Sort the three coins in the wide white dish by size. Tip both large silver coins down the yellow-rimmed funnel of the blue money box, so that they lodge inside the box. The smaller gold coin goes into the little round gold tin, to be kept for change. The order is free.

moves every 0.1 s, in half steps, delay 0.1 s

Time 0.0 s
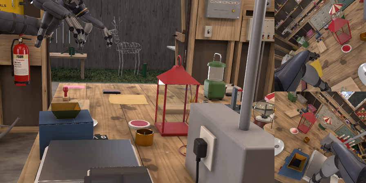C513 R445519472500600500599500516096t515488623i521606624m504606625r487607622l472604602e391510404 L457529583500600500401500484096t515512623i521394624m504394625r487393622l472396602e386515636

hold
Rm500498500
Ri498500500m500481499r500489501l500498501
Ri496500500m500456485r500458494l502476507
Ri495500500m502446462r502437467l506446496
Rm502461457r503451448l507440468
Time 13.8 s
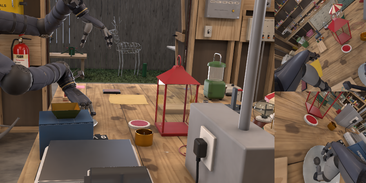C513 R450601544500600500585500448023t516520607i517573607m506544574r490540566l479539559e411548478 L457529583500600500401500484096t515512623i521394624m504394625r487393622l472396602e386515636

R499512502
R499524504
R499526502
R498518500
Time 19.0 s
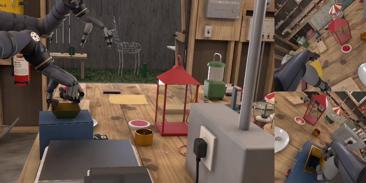C513 R447568482500600500599500512023t516520606i517573608m506544572r490541563l478540556e389520405 L457529583500600500401500484096t515512623i521394624m504394625r487393622l472396602e386516636

R504474542500490500500r500500502l500500502
R507488570500480500500l501499502
R510510588500472500500l501499502
R509530595500470500500
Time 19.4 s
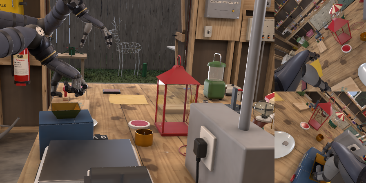C513 R448565494500600500597500522023t517520606i517573608m506543574r490540566l479540559e395522410 L457529583500600500401500484096t515512623i521394624m504394625r487393622l472396602e386516636

R508542591500468500500e543524557
R507550585500468500500
R508558581500468500500
R507564577502468500500
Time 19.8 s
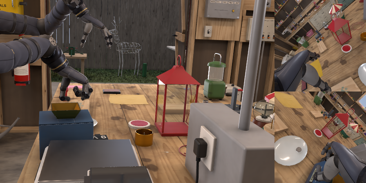C513 R450574513499600499590501544023t517520606i517573608m506543574r490540566l479539559e405527422 L457529583500600500401500484096t515512623i521394624m504394625r487393622l472396602e386515636

R508568572501470498500
R506574566501470498500
R504574557500470500500
R503568545502474500500
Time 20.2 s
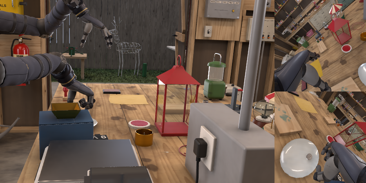C513 R451589528500600499577501564023t517520606i517573608m506543574r490540566l479539559e409535434 L457529583500600500401500484096t515512623i521394624m504394625r487393622l472396602e386516636

R503556530502482500500
R502544518e500514516
R500528508500496500500e500506510
R500514502e499504502
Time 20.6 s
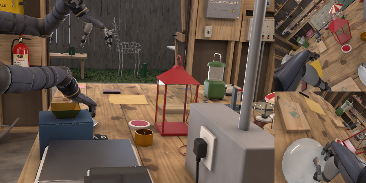C513 R452600534499600500569501572023t517520606i517573608m506543574r490540566l479539559e410540440 L457529583500600500401500484096t515512623i521394624m504394625r487393622l472396602e386515636

R500504500e500502500
Re500500498
hold
R500506498501502498500
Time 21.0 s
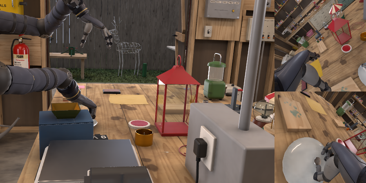C513 R452601534500600500569501573023t517520606i517573608m506543574r490540566l479539559e410540441 L457529583500600500401500484096t515512623i521394624m504394625r487393622l472396602e386516636

R501518498
R501524498
R501522498
R500516498
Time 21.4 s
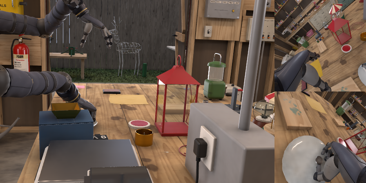C513 R452605534500600500569500572023t517520606i517573608m506543574r490540566l479539559e409542441 L457529583500600500401500484096t515512623i521394624m504394625r487393622l472396602e386515636

hold
hold
Rt500504500i500496501
Rt500505500
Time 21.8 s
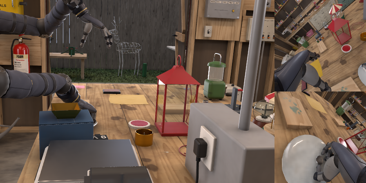C513 R453605534501600500569499572023t516520606i517573607m506543574r490540566l479539559e409542441 L457529583500600500401500484096t515512623i521394624m504394625r487393622l472396602e386515636

Rt501505500i501496500
Ri501495500
hold
Rt500502501i500496501
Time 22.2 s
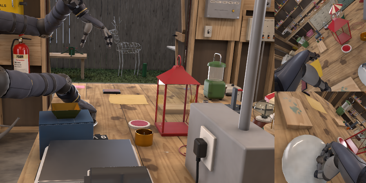C513 R453606534501600500569499572014t517525606i518567607m506543574r490540566l479539559e409542441 L457529583500600500401500484096t515512623i521394624m504394625r487393622l472396602e386516636

Rt500499500i499500500
Rt500501499i500498499m500500498r500500499l500500499
R500504498t500502499i500497499m500500497r500500497l500500497
R500496498t501503499m500500497
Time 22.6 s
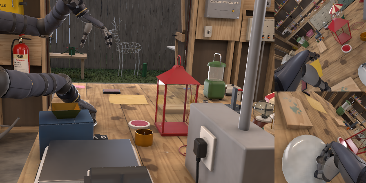C513 R453606534501600500569499572014t517525606i517566607m506543573r490540565l479539559e409542441 L457529584500600500401500484096t515512623i521394624m504394625r487393622l472396602e386516636

R500486498i500496499m500500497r500500497l501500497
R500470498t500503499i501495499m500500497r500500497
R499454494m500500497l500501498
R497434480m500500497r499500497l500500498
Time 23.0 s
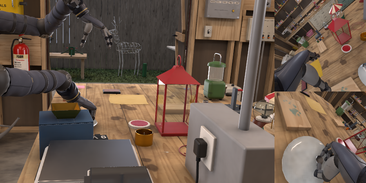C513 R452601533501600500569499572014t518526606i517566608m506544569r491540561l479539555e409541440 L457529583500600500401500484096t515512623i521394624m504394625r487393622l472396602e386516636

R497418464e502456458
R496412450m500501498r500501498l500501498e497446447
R493414440e489446439
R493420430
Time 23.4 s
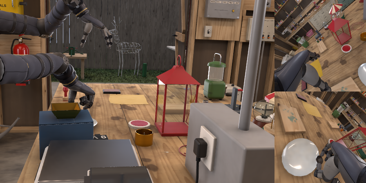C513 R452584525501600500569499572014t518526607i518566608m506544566r490541558l479540553e409533432 L457529583500600500401500484096t515512623i521394624m504394625r487393622l472396602e386515636

R493426421m500500499r499501499
R493434415
R492442409
R490456403
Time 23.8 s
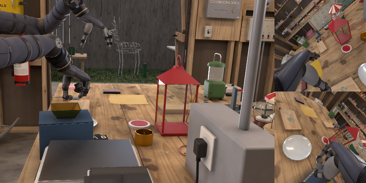C513 R450569508501600500569499572014t518526607i518566608m506544565r490542558l478541552e403523418 L457529583500600500401500484096t515512623i521394624m504394625r487393622l472396602e386516636

R490468402
R490488410
R491506424
R495520448
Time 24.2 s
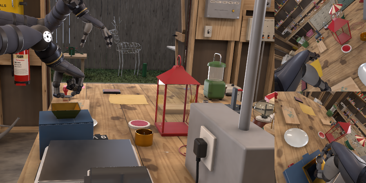C513 R448564488501600500569499572014t518526607i518566608m506544564r490542558l478541552e389516404 L457529583500600500401500484096t515512623i521394624m504394625r487393622l472396602e386516636

R499526469
R499518488
R500508498
hold
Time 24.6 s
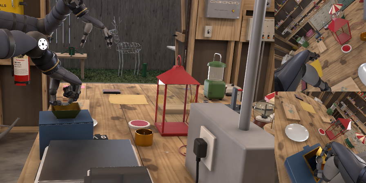C513 R447568482501600500569499572014t518526607i518566608m506544564r490542558l478541552e383515400 L457529583500600500401500484096t515512623i521394624m504394625r487393622l472396602e386516636

R500500500
Rt499502499i501496498
Rt499501500i500499500
Rt500499500i500501500
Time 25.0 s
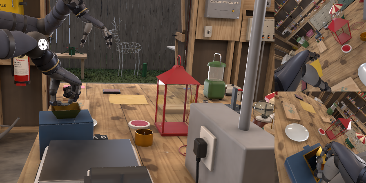C513 R447568482501600500569500572014t517526607i518566608m506544564r490542558l478541552e383515400 L457529583500600500401500484096t515512623i521394624m504394625r487393622l472396602e386516636

Rt500497500i499502500
Rt500496500i499504500
Rt499495500i499507500m500499504r500500503l500499502
Ri500505499m500500506r500500504l501498503
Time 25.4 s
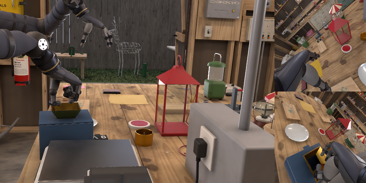C513 R447568482501600500569500572019t517523607i517569608m506544565r490542558l478541552e383515400 L457529583500600500401500484096t515512623i521394624m504394625r487393622l472396602e386516636

Rm500500506r500499503l500499505
R500496500t500498500i500503500m500500505r500500502
R499478496t499493503i498507503m500500504r500500502l500500503
R499458488r500500502
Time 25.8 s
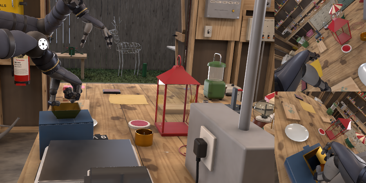C513 R447567482500600500569500572025t516519607i517575608m506544572r490541562l478539557e383515400 L457529583500600500401500484096t515512623i521394624m504394625r487393622l472396602e386516636

R499442469r500500502
R496434451i500501500r500500502l501500501
R495440439
R497454439
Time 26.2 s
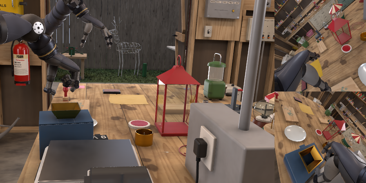C513 R447555474501600500569499572034t515513610i515580610m506544574r490541565l479539559e379510397 L457529583500600500401500484096t515512623i521394624m504394625r487393622l472396602e386516636

R498466449r500499501
R499474463
R499486480
hold
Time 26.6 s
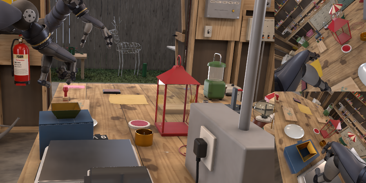C513 R446548465501600500569499572034t515513610i515580610m506544574r490540566l479539559e372506393 L457529583500600500401500484096t515512623i521394624m504394625r487393622l472396602e386516636

hold
hold
hold
hold
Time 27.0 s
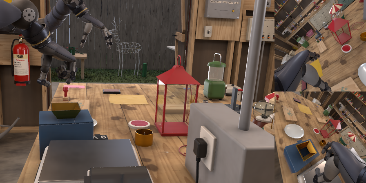C513 R446548464501600500569499572034t515513610i515580610m506544574r490540566l479539559e371506393 L457529583500600500401500484096t515512623i521394624m504394625r487393622l472396602e386516636

hold
hold
hold
hold
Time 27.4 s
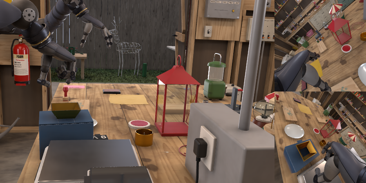C513 R446548464501600500569500572034t515513610i515580610m506544574r490540566l479539559e371506393 L457529583500600500401500484096t515512623i521394624m504394625r487393622l472396602e386516636

hold
hold
hold
hold
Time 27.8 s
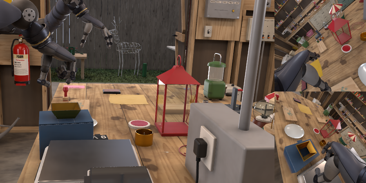C513 R446548464501600500569500572034t515513610i515580610m506544574r490540566l479539559e371506393 L457529583500600500401500484096t515512623i521394624m504394625r487393622l472396602e386516636

hold
hold
hold
hold
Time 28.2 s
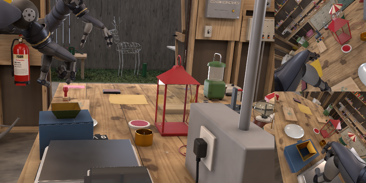C513 R446548464501600500569500572034t515513610i515580610m506544574r490540566l479539559e371506393 L457529583500600500401500484096t515512623i521394624m504394625r487393622l472396602e386516636

done
